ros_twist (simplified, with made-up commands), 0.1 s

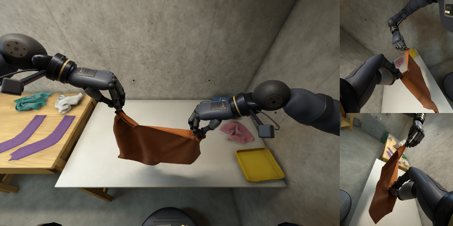R 374 -91 463, -2 24 -97, 24 94 23, 0, tips 15 37 125, 21 52 126, 6 51 125, -13 47 122, -27 49 109. L 407 160 547, -2 -25 -97, -13 96 -25, 0, tips 12 -45 123, 22 -49 125, 5 -50 127, -13 -47 121, -28 -49 109. Base. Head 0 49. Camera 129 0 836, 66 0 -75, 0 -100 0

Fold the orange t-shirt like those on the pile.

right_twist: {linear: {x: -0.047, y: -0.002, z: -0.006}, angular: {x: 0.08, y: 0.11, z: 0.18}}
right_gripper: {position: 0.000}
right_thumb: {thumb_x: 0.000, thumb_y: 0.000, thumb_z: 0.000}
right_index: {index_x: 0.000, index_y: 0.000, index_z: 0.000}
right_middle: {middle_x: 0.000, middle_y: 0.000, middle_z: 0.000}
right_ring: {ring_x: 0.000, ring_y: 0.000, ring_z: 0.000}
right_little: {little_x: 0.000, little_y: 0.000, little_z: 0.000}
left_twist: {linear: {x: -0.093, y: 0.008, z: -0.006}, angular: {x: -0.03, y: 0.14, z: 0.00}}
left_gripper: {position: 0.000}
left_thumb: {thumb_x: 0.000, thumb_y: 0.000, thumb_z: 0.000}
left_index: {index_x: 0.000, index_y: 0.000, index_z: 0.000}
left_middle: {middle_x: 0.000, middle_y: 0.000, middle_z: 0.000}
left_ring: {ring_x: 0.000, ring_y: 0.000, ring_z: 0.000}
left_little: {little_x: 0.000, little_y: 0.000, little_z: 0.000}
cmd_vel: {linear: {x: 0.000, y: 0.000}, angular: {z: 0.00}}
head: {pan: 0.00, tilt: 0.00}
